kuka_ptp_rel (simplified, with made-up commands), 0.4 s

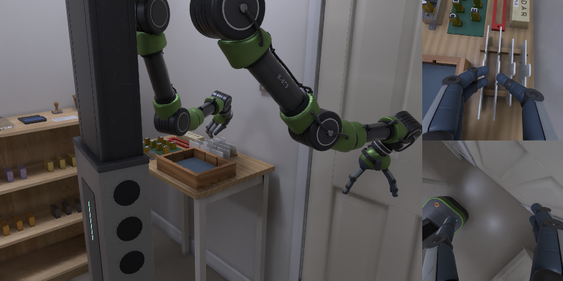R joints 6 37 53 29 -116 36, 652 -212 117, 13 10 -99, 78 -63 4, 126, tips 0 -75 146, 12 74 147, -12 74 147. L joints 27 13 85 -16 -50 154, 544 571 126, -10 55 -83, 99 16 -2, 13, tips 0 15 145, 12 -15 147, -12 -15 147. Torso joints 739. Base. Camera -355 -880 639, 50 81 -31, 85 -52 0

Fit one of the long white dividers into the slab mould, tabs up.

R: PTP_REL {A1 0.01, A2 -0.04, A3 0.08, A4 0.01, A5 -0.04, A6 0.01}
L: PTP_REL {A1 1.42, A2 2.13, A3 -4.42, A4 1.07, A5 2.13, A6 -0.92}
L: GRIP(13.1)
